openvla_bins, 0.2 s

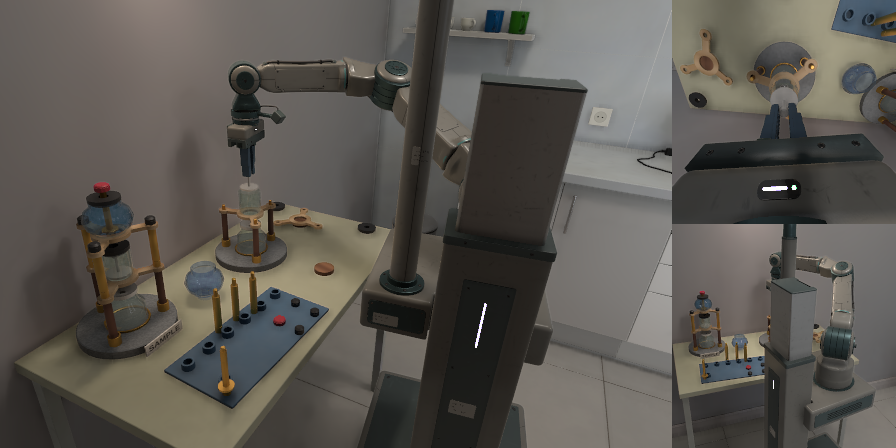R -220 -134 1129, -4 90 44, -26 41 -87, 12. Base. Camera 622, 4 -90 -44

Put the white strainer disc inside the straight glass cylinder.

127 130 129 128 128 128 17 128 128 128
